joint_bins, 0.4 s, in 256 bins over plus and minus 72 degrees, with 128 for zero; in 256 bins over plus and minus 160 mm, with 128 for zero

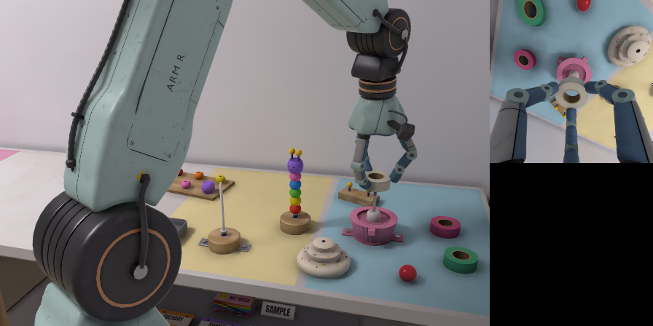R joints 18 13 100 5 51 -126, 458 -141 125, 9 -2 -100, -27 96 -4, 45, tips 0 -30 146, 27 16 146, -26 15 146. Torso joints 161. Base. Camera -338 -360 475, 79 49 -37, 51 -86 -4

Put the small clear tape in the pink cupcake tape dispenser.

128 134 132 128 118 127 54 128 128 128 128 128 128 128 128 128 128 128 128 128
